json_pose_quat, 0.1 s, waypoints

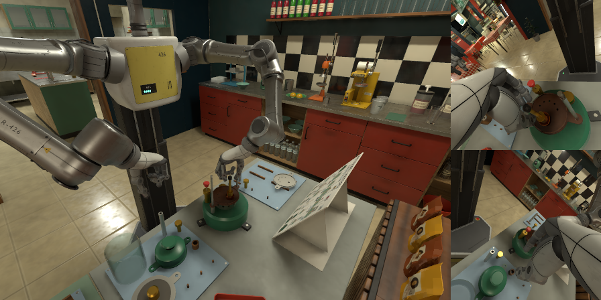R 493 -284 304, 0 0 -100, -24 97 0, 21, tips 14 25 134, 16 77 136, 7 47 80, -11 43 71. L 546 5 213, 0 -1 -100, 73 69 -1, 26, tips 15 -30 134, 25 -72 135, 7 -71 135, -11 -43 71. Base. Camera 980 -506 700, -59 65 -48, 74 67 0
{"right": {"position": [0.493, -0.284, 0.304], "rotation": [0.001, -0.123, 0.992, 0.000], "gripper": 0.021, "thumb": [0.014, 0.025, 0.134], "index": [0.016, 0.077, 0.136], "middle": [0.007, 0.047, 0.080], "ring": [-0.011, 0.043, 0.071]}, "left": {"position": [0.546, 0.005, 0.213], "rotation": [0.001, 0.396, 0.918, -0.006], "gripper": 0.026, "thumb": [0.015, -0.030, 0.134], "index": [0.025, -0.072, 0.135], "middle": [0.007, -0.071, 0.135], "ring": [-0.011, -0.043, 0.071]}, "base": [0.000, 0.000, 0.000]}

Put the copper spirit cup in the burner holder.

{"right": {"rotation": [-0.006, -0.120, 0.993, -0.002], "index": [0.016, 0.077, 0.135]}, "left": {"position": [0.547, 0.003, 0.213], "rotation": [-0.002, 0.589, 0.808, -0.006], "thumb": [0.015, -0.029, 0.134]}}
